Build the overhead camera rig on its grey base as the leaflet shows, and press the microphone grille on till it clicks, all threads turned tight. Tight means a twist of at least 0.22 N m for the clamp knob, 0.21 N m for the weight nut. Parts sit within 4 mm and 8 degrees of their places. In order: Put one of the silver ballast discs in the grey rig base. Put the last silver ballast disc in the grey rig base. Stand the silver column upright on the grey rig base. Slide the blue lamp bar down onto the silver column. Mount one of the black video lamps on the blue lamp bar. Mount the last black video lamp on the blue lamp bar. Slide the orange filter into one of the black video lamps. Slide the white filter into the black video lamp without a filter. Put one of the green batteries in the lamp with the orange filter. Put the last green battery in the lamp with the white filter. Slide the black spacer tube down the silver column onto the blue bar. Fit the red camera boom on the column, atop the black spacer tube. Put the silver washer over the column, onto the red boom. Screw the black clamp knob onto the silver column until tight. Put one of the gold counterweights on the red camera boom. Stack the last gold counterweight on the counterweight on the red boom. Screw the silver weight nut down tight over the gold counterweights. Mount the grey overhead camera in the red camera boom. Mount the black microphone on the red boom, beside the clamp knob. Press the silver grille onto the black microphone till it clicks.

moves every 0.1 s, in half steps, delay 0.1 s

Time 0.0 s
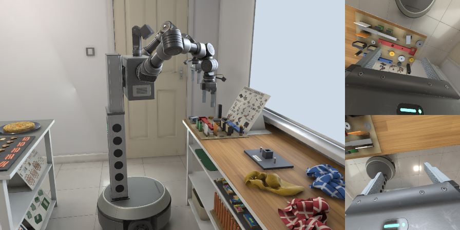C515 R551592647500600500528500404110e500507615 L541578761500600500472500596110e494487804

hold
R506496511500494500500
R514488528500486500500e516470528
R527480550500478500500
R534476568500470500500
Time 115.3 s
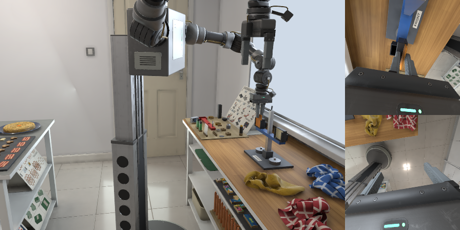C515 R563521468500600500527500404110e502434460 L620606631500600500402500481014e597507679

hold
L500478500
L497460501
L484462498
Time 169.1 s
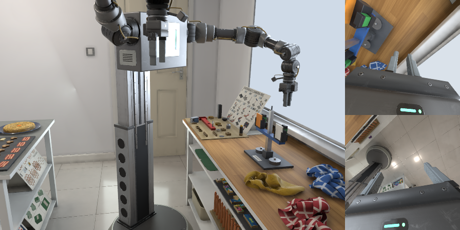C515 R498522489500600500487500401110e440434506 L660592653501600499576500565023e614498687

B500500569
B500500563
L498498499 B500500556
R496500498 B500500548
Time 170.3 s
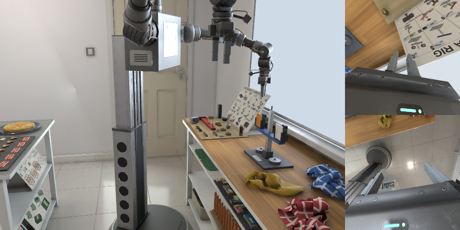C515 R543522506500600500518500402110e482434504 L647592710502600499553500585023e593498729

hold
hold
L490504520500510500500
L478508536500520500500
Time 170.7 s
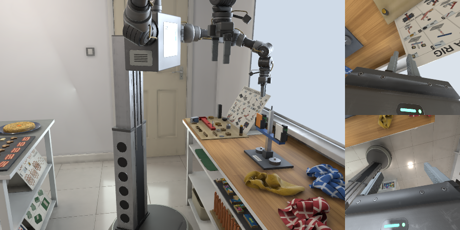C515 R542522505500600500518500402110e481434504 L647593711502600500555500584023e593498730

L468510556500532500500
L466512562500538500500
L464514565500540500500
L466514562500540500500
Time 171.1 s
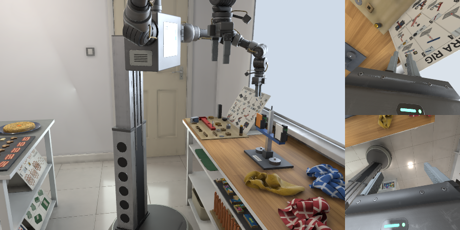C515 R542521505500600500518500402110e481434504 L641595721501600499571499570023e589498739

L468514556500540500500
L468514556502542501503
L469512554502542501500
L470512552500540500500
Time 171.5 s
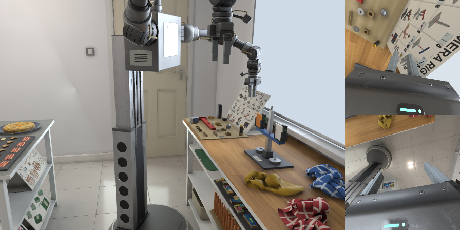C515 R542522505500600500518500402110e481434504 L634598734501600500590499544026e583497750

L470512550500540500500
L472512551500542500500
L475510550500542500500
L473512549500540500504
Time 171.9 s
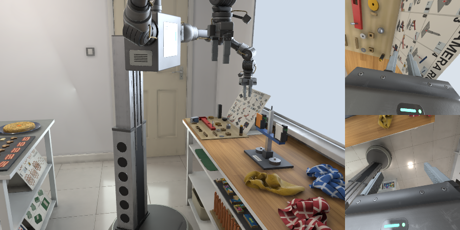C515 R542521505500600500518500402110e481434504 L628601745501600499599499516026e577497757

L473512545500540500500e474514532
L472512547502542501505
L473512549501542498500
L476510548501540498500
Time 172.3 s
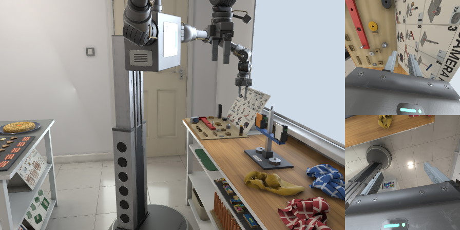C515 R542521505500600500518500402110e481434504 L623603754501600499599499487031e572499763

L474512548500540500500
L475512546500542500503e477510523
L472512547500542500500
L472512547502540501500
